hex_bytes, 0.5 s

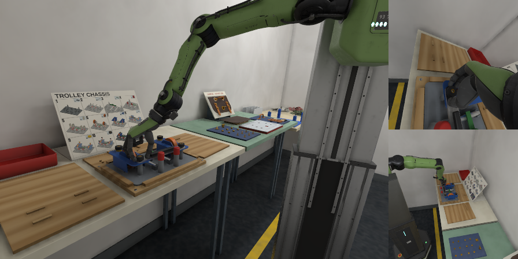R -172 292 689, 0 100 0, -96 0 -28, 30, tips 10 23 124, 26 65 126, 6 71 126, -10 42 57. Base. Camera 383, 2 26 97, 100 -6 0

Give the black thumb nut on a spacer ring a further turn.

7FB7FB7B87D878A83998B82182180E7ED7ED8048007D08018017F584E7FF8007FD
